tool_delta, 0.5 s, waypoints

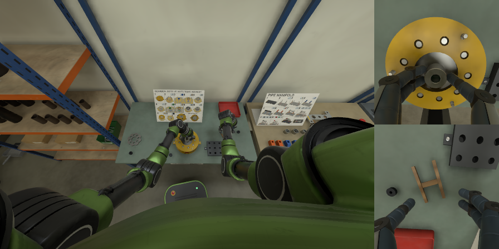R 321 910 466, 0 100 0, -99 0 -17, 80, tips 0 -49 145, 12 48 147, -12 48 146. L 0 927 393, 0 100 0, 100 0 -4, 37, tips 0 27 145, 12 -26 146, -12 -27 146. Base. Head -11 60. Camera 1827, 0 87 50, 100 0 0

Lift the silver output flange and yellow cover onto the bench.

R500500500500500500501t500500500i500500500m500500500 L499500499500500500479t500463481i500530489m500531489 B500500500
